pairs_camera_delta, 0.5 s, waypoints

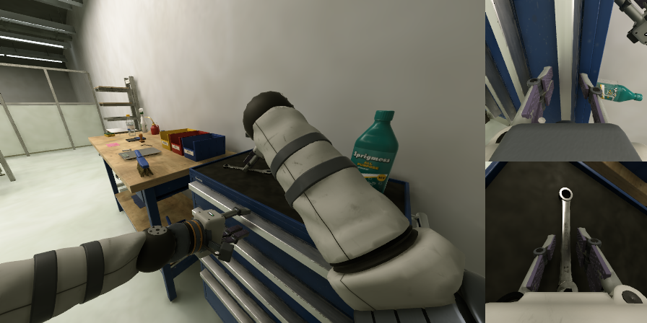R 23 15 675, -48 62 62, 31 -54 78, 37. L -2 167 449, 64 9 76, 24 -97 -9, 47. Camera 413, 0 -94 -34

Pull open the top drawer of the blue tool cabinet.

R: position x=+0 y=+3 z=+2 rotation rx=+0.0 ry=+0.0 rz=+0.0 | L: position x=+4 y=+0 z=+5 rotation rx=+0.1 ry=-0.2 rz=+0.0
